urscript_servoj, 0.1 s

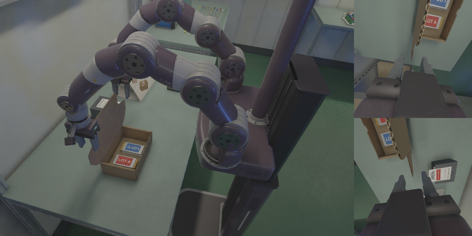R joints -5 45 5 88 6 42 -88, 525 -129 1019, -1 7 -100, 100 -2 -1, 45. L joints 2 37 21 78 5 44 -97, 525 190 1022, 0 -6 -100, -100 3 0, 45. Torso joints 810. Base. Camera 144 673 1679, 10 -73 -68, -98 -20 6
servoj([-0.0932, 0.7888, 0.0817, 1.5326, 0.1098, 0.7381, -1.5412]) # right
rq_move(133) # right
servoj([0.0333, 0.6410, 0.3644, 1.3641, 0.0915, 0.7746, -1.7009]) # left
rq_move(133) # left
set_torso([0.810])
set_base([0.000, 0.000, 0.0000])

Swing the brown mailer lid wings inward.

servoj([-0.0930, 0.7897, 0.0814, 1.5312, 0.1101, 0.7385, -1.5411]) # right
servoj([0.0333, 0.6405, 0.3663, 1.3648, 0.0958, 0.7679, -1.7026]) # left
